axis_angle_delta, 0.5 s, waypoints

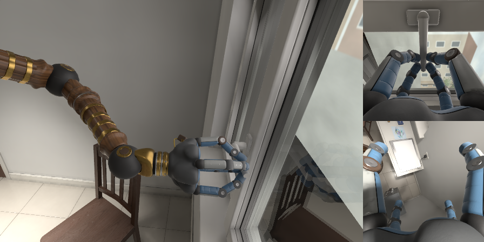R 495 -477 1649, 47 37 -80, 56 -83 -6, 195, tips 0 -110 179, 109 0 179, 0 109 179, -109 0 179. L 891 309 1468, 100 7 0, -5 70 71, 20, tips 0 21 176, 19 -2 176, 3 -18 176, -18 3 175. Camera 745 -100 1823, -2 86 -50, 100 7 7

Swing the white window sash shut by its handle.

right position: -0.1 0.0 0.0; rotation: -0.25 -0.96 0.13 0.1
left position: 1.7 0.4 0.1; rotation: -0.04 0.04 -1.00 2.9; gripper: 0.5; thumb: 0.1 -1.9 -1.2; index: -2.0 1.6 -1.4; middle: -1.1 1.9 -1.2; ring: 2.0 -1.2 -1.3
